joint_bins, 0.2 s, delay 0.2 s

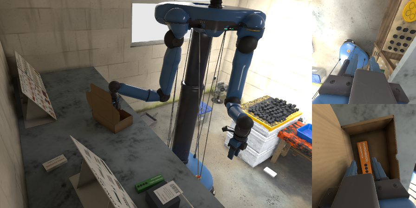R joints 81 -1 110 -14 -97 49, 86 -604 941, -21 -22 -95, -73 69 0, 48. L joints -12 8 101 0 -109 44, 468 132 936, 0 0 -100, 53 -85 -1, 36. Torso joints 786. Base. Camera 1266 -394 1739, -85 8 -52, 4 100 8

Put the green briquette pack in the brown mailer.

125 124 136 128 122 118 129 128 128 128 128 128 128 98 128 128 128 128
